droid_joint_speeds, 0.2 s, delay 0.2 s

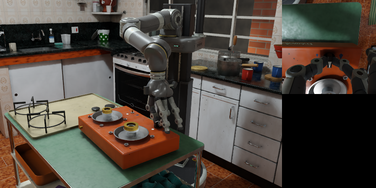R joints 15 95 82 66 116 -91 -163, 723 235 106, 5 7 -100, 47 88 8, 5, tips 0 -14 173, 30 100 175, 0 15 177, -30 94 177. Torso joints 945. Base. Camera 1651 640 545, -84 -44 -31, -47 88 1

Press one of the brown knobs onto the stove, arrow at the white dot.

[0.07, -0.11, 0.01, 0.14, 0.09, -0.06, 0.09, 1.00, 0.000, 0.000, 0.000, 0.000, 0.000, 0.000, 0.000, 0.000, 0.000, 0.000, 0.000, 0.000, 0.001, 0.000, 0.000, 0.00]
